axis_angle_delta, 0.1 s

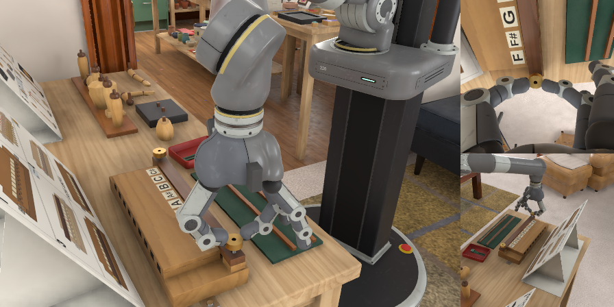R 742 203 80, 0 0 -100, -90 44 0, 18, tips 0 -24 158, 30 94 176, 0 17 161, -30 95 176. Camera 1088 528 476, -63 -62 -48, -71 71 1

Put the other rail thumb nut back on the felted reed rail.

position: 0.0 -0.1 -0.3; gripper: 0.4; thumb: 0.0 0.7 -0.3; index: 0.0 0.0 0.0; middle: 0.0 -1.1 -0.6; ring: 0.0 0.0 0.0
